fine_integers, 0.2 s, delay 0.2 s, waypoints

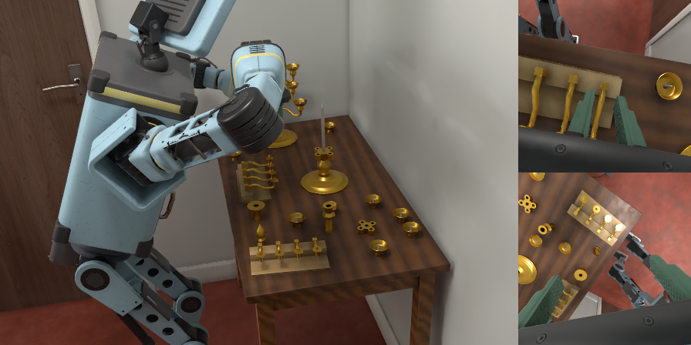R 338 -149 383, 0 0 -100, -70 -71 0, 110. L 344 342 98, -45 2 -89, 6 100 0, 26. Base. Camera 179 -1474 1055, 9 86 -50, 99 -15 -8
33782,-14935,38287,-29039,11961,-47,11000,34403,34173,9821,-784,-26756,-118,2562,0,0,0

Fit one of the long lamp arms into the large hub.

33817,-14978,38291,-29055,11920,24,11000,33961,34112,8958,-592,-26741,-86,2562,-85,-36,0
